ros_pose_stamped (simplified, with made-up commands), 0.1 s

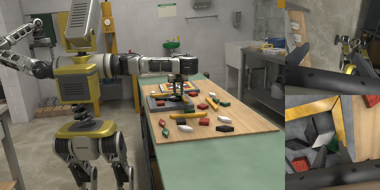R 251 -466 928, 0 0 -100, 19 -98 0, 29. L 281 339 1179, 0 0 -100, 0 -100 0, 110. Base. Camera -1105 -437 1368, 94 13 -31, 11 -99 -8
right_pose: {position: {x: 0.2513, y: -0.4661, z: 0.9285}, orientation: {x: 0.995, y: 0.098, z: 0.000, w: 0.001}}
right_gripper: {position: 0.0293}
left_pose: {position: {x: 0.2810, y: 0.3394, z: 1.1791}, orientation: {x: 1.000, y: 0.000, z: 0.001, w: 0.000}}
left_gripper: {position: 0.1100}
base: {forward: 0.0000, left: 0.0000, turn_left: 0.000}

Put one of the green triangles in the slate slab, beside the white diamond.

right_pose: {position: {x: 0.2513, y: -0.4661, z: 0.9235}, orientation: {x: 0.996, y: 0.093, z: 0.000, w: 0.001}}
right_gripper: {position: 0.0192}
left_pose: {position: {x: 0.2808, y: 0.3391, z: 1.1790}, orientation: {x: 1.000, y: 0.000, z: 0.001, w: 0.000}}
